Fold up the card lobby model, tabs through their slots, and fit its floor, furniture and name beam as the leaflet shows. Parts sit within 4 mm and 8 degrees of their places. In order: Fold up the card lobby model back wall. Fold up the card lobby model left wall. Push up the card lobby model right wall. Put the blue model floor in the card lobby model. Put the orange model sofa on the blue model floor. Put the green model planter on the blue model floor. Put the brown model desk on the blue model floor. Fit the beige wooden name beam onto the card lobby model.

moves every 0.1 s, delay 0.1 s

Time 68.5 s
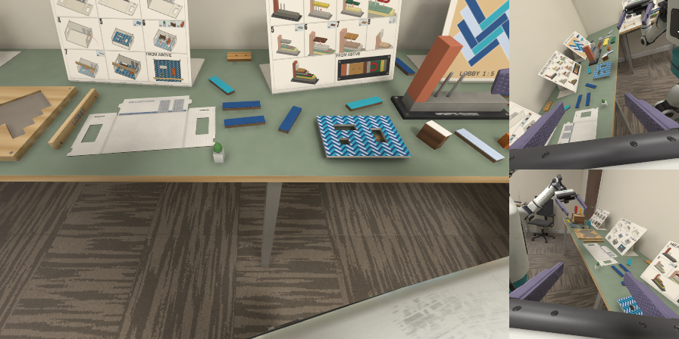C551 R557535294415533541542495590128e613587266 L427526316579546539528529409128e371549238

hold
R500497500 L500497500
R500490500e501490500 L500490500e500491500
R500483500e499483500 L500483500e500483499
R500481500e497481499 L500480500e500479499
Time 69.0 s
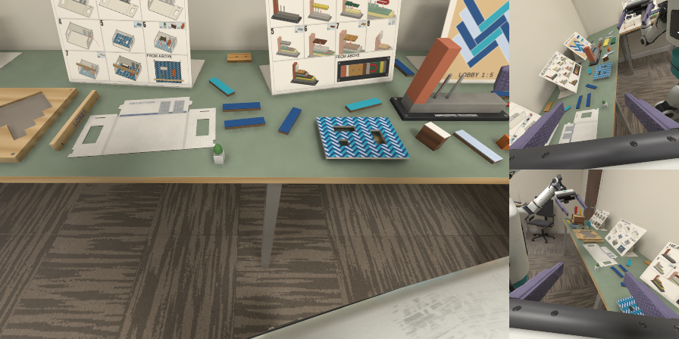C551 R557534294415533541542495590128e614588266 L427526316579546539528529409128e371550238

R500484500e498484499 L500485500e500483499
R500491500e499491500 L500492500e500491499
hold
R500500500
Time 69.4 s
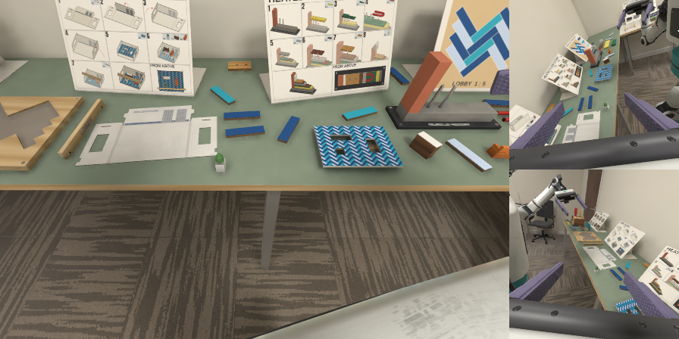C551 R557535294415533541542495590128e613588266 L427527316579547539528529409128e371549238

hold
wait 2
B506500502
B518500507
B533500513
